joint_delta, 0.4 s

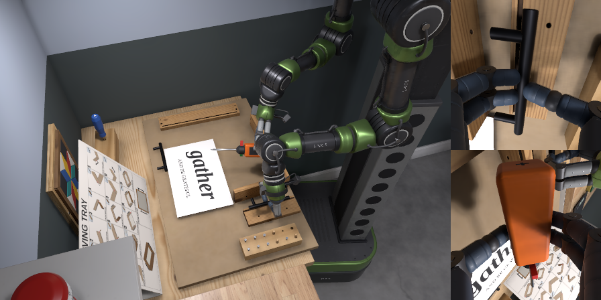R joints -46 -8 110 -4 -86 -38, 365 135 992, 23 75 -62, -9 65 75, 35, tips 0 -24 143, 12 28 147, -12 29 147. L joints 10 -17 111 -32 -96 -88, 336 307 914, 4 -13 -99, -27 95 -14, 3, tips 0 6 125, 12 -13 130, -12 -14 129. Torso joints 784. Base. Camera 460 941 1951, 1 -64 -77, -100 1 -3

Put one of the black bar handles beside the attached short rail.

R500499501500500500485t500535481i500467488m500468488 L500502468502523520497t500485489i500516491m500514492 B500500500
